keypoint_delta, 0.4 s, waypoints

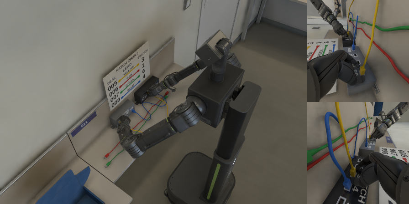R -54 1508 1344, -59 67 45, -60 1 -80, 15, tips 12 21 104, 13 59 105, 5 36 62, -9 33 54, -18 33 48. L -242 1508 1086, -58 69 43, -56 5 -83, 16, tips 12 -20 104, 12 -60 105, 5 -37 61, -8 -33 54, -18 -32 49. Base. Camera 1554, -2 77 64, 100 2 0

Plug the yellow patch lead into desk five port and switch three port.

R510474487526501520511501520t500497501i500500500m500500500r500501501l500500501 L507474485487501464480501479t500500500i500501500m500500501r500500502l500500502 B500500500
